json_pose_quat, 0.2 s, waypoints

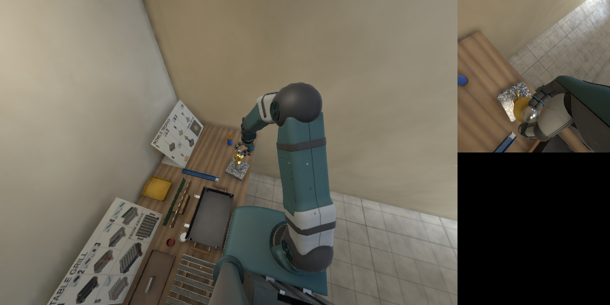R 482 251 277, -5 60 -80, 7 -79 -60, 37, tips 15 21 124, 21 73 125, 4 73 125. Camera 6 191 1026, 51 13 -85, 26 -97 0
{"arm": {"position": [0.482, 0.251, 0.277], "rotation": [0.317, -0.947, -0.043, 0.013], "gripper": 0.037, "thumb": [0.015, 0.021, 0.124], "index": [0.021, 0.073, 0.125], "middle": [0.004, 0.073, 0.125]}}

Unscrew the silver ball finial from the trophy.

{"arm": {"position": [0.480, 0.250, 0.277], "rotation": [0.309, -0.925, 0.211, -0.070]}}
